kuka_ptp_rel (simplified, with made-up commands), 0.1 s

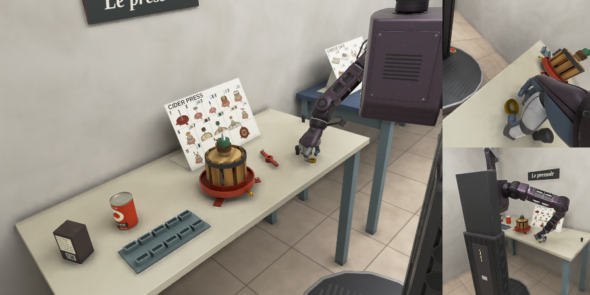R joints 35 71 -87 98 116 -25 -85, 308 -255 10, 0 0 -100, 24 97 1, 25, tips 13 14 90, 13 66 91, 5 37 62, -8 34 56, -18 32 50. Torso joints 667. Base. Camera 8 852 670, 47 -75 -47, -87 -49 -8

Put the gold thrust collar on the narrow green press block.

PTP_REL {A1 -0.47, A2 -0.45, A3 0.21, A4 -0.63, A5 0.36, A6 0.09, A7 -0.63}
GRIP(25.1)
